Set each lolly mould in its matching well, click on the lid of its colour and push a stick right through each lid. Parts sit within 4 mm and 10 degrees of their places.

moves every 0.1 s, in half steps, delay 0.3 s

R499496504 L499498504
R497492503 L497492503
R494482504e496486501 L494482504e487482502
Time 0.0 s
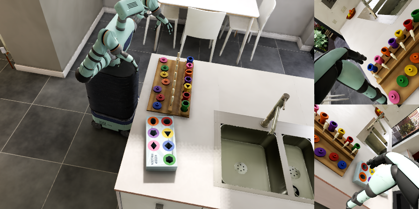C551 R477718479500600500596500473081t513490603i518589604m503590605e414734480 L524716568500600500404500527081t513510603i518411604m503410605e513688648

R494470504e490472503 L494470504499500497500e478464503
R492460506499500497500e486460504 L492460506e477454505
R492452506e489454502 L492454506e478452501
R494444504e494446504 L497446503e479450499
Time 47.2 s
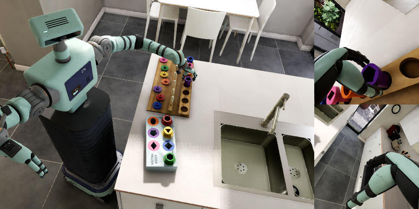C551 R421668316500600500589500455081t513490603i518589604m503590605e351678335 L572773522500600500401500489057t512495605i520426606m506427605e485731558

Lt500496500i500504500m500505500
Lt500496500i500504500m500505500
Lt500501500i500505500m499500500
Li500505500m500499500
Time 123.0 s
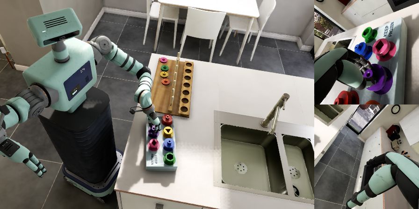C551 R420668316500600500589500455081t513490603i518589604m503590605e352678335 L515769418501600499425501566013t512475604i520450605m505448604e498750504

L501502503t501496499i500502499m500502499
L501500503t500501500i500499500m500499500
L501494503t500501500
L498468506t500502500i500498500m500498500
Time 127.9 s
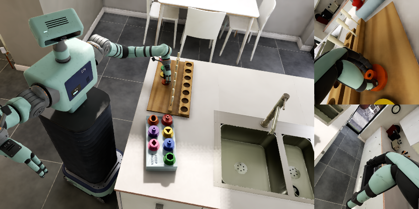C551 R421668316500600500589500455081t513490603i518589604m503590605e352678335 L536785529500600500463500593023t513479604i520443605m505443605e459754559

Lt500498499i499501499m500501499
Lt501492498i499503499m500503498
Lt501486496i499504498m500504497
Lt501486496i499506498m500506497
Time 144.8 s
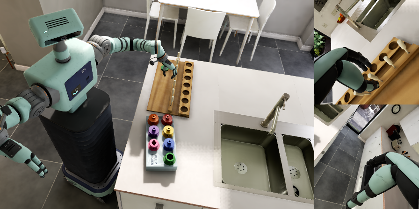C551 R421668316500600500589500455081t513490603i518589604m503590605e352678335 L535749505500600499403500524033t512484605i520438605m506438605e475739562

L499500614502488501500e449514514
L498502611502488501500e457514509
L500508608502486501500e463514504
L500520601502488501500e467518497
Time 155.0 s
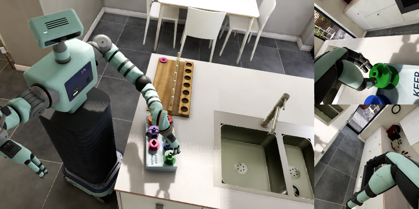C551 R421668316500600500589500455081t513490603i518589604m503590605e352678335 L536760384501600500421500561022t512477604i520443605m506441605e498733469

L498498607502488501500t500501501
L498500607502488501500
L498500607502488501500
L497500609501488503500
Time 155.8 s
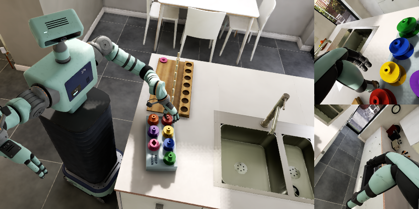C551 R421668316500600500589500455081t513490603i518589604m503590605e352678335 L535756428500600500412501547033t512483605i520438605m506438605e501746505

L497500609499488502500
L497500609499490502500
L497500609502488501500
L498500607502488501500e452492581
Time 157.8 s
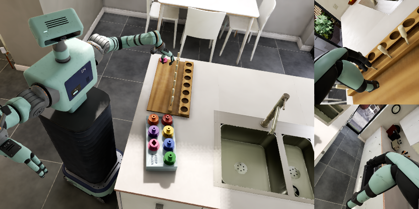C551 R421668316500600500589500455081t513490603i518589604m503590605e351678335 L534757543500600499400500507033t512483605i520438605m506438605e450745569

L499512597502488501500
L498522588503490499500
L498532580501490498500
L499544565500492500500
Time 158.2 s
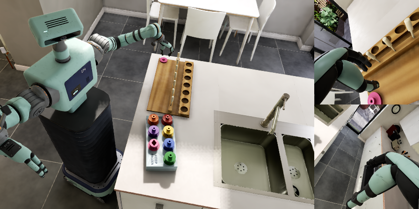C551 R421668316500600500589500455081t513490603i518589604m503590605e352678335 L534757566500600499400500498033t512483605i520438605m506438605e445745570

L499554548502494501500e502526482
L499558529e501530477
L499554515e498526480
L501532504
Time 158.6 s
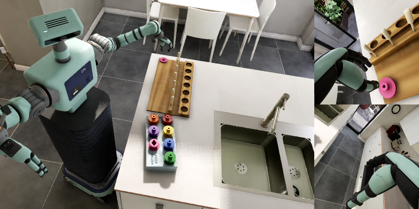C551 R421668316500600500589500455081t513490603i518589604m503590605e352678335 L534764583500600499400500491033t512483605i520438605m506438605e444747569

L500510500
hold
hold
L499518497
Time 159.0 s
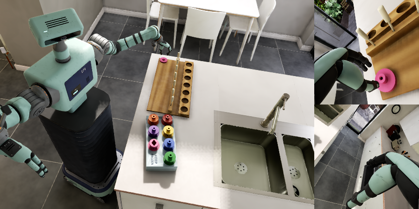C551 R421668316500600500589500455081t513490603i518589604m503590605e352678335 L534775588500600500401500490033t512483605i520438605m506438605e444752565

L497536495
L499542496
L501538498
L501524498
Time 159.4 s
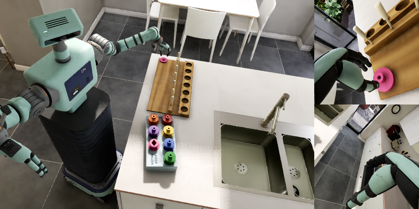C551 R421668316500600500589500455081t513490603i518589604m503590605e352678335 L533778587500600500401500490033t512483605i520438605m506438605e444753564

hold
hold
hold
Lt500494500i500504501m500504501
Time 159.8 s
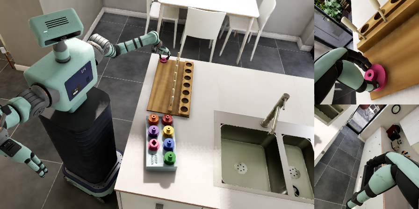C551 R421668316500600500589500455081t513490603i518589604m503590605e352678335 L534785587500600500401500490033t512483605i520438605m506438605e444756562

hold
Lt500494499i500504500m500504500
Lt500494500i500506500m500506500
Li500506500m500506500
Li500505500
Lt500501500i500506500m500501500
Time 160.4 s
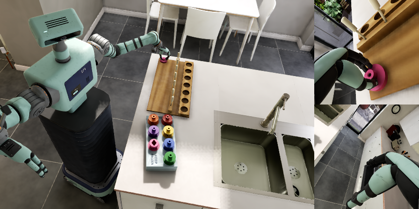C551 R421668316500600500589500455081t513490603i518589604m503590605e352678335 L534785587500600500401500490024t512478605i520442606m506442606e444756562

Lt500500499i500507499
Lt501493498i499503499m500504498
Lt502486497i499503499m499506498
Lt501488497i499500499m499504498
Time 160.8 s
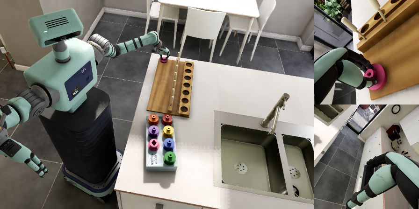C551 R421668316500600500589500455081t513490603i518589604m503590605e352678335 L534785587500600500401500490017t512476605i521447606m506446606e444756562

Li499503498m499505498
L498480499t501490497i499504498m500506498
L498450499
L499424489e504476520
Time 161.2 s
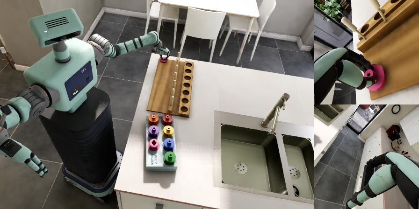C551 R421668316500600500589500455081t513490603i518589604m503590605e352678335 L534785587500600500401500490014t513474605i520448606m505446605e444756562

L497410472500502500500t500491498e503472522
L495420447500506500500t500490497
L493446422499510502500t500488497i499505499m500507497
L492470404497512501500t500487496i499506499m500508497
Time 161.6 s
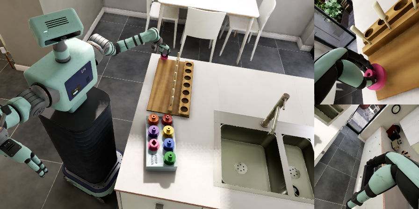C551 R421668316500600500589500455081t513490603i518589604m503590605e352678335 L533776586500600500401500490014t513474604i520448605m505446606e444753564

L492484398498512499500t501486496
L491492396498512499500e500510494
L492494394497514501500e507510492
L492496394497514501500e513506494
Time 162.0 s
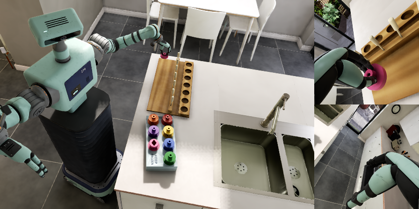C551 R421668316500600500589500455081t513490603i518589604m503590605e351678335 L532764570500600501400500496014t513474604i520449605m506446605e442749568

L491494396500514500500e516502495
L491494396498514499500e525502494
L492494394497514501500e534500493
L492494394497512501500e541500491
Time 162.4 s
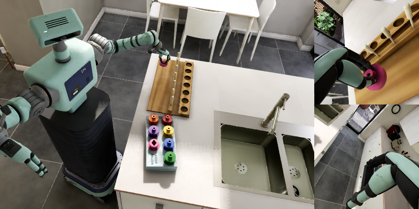C551 R421668316500600500589500455081t513490603i518589604m503590605e352678335 L530762547500600501400500505013t512474605i520449605m506446606e443751566

L492494394498512499500e546498488
L490494393498514499500e554498484
L492494394497514501500e561498476
L492494394497514501500e567500470
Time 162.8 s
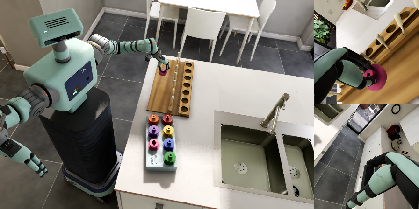C551 R421668316500600500589500455081t513490603i518589604m503590605e352678335 L528761525500600501401500514013t512474605i520449605m506446606e450751565

L492494394498514499500e570500462
L489494395498514499500e571502452
L489492395497514501500e572502442
L492492394497512501500e571506433
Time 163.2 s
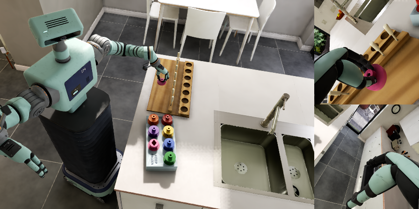C551 R421668316500600500589500455081t513490603i518589604m503590605e352678335 L526761502500600501403500524013t512474605i520449605m506446606e463750560

L492494394498512499500e566508423
L490494393498514499500e560508417
L489492395500514500500e553506412
L489492395499514502500e544506407
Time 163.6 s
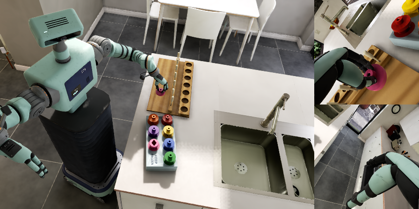C551 R421668316500600500589500455081t513490603i518589604m503590605e352678335 L524760479500600500406500533013t512474605i520449605m506446606e479751548

L489492395497514501500
L488492397498512499500
L488492397498512499500
L488492397498514499500
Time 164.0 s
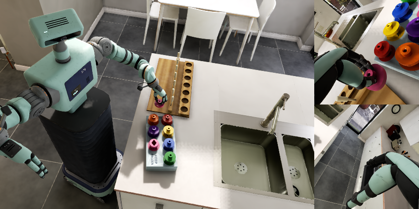C551 R421668316500600500589500455081t513490603i518589604m503590605e352678335 L522759455500600501409499542013t512474605i520449605m506446606e491752529

L490494397498514499500
L490492397498514499500
L488492397498514499500
L489496401498512499500
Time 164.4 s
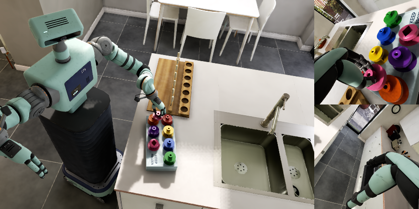C551 R421668316500600500589500455081t513490603i518589604m503590605e351678335 L520758433500600501414499550013t512474605i520449605m506446606e497751509

L490502406497512501500
L491516425497510501500
L495532454496506499500
L498532480
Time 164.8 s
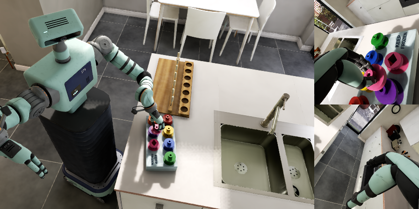C551 R421668316500600500589500455081t513490603i518589604m503590605e351678335 L518758410500600501419499558013t512474605i520449605m506446606e498747490

L499516496498502499500t500487496m499509496
Lt500489497i499504499m499508497
Lt500491497i499503498m499507497
hold
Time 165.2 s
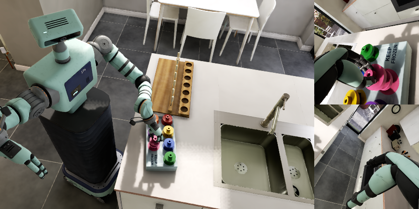C551 R421668316500600500589500455081t513490603i518589604m503590605e351678335 L516763398500600501422500562013t512474605i520449605m506446606e497746482

L495498503
L493502502i500503499
L493504502
L497504503
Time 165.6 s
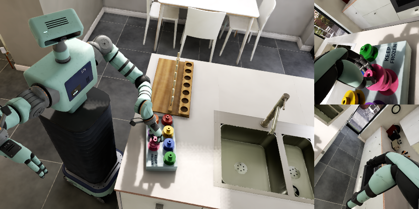C551 R421668316500600500589500455081t513490603i518589604m503590605e351678335 L516764398500600500422500563014t512474604i520449605m505447605e497746482

L499508504
L499514504
L499516504
L499518504
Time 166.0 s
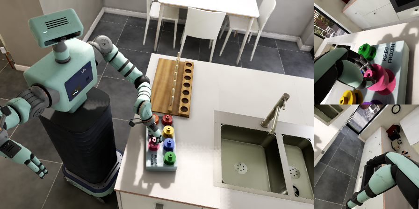C551 R421668316500600500589500455081t513490603i518589604m503590605e351678335 L515765397500600500422500563014t512474604i520449605m505447605e496747482

L499518504
L499522502
L501524503t500488497
Lt502486496i499505499
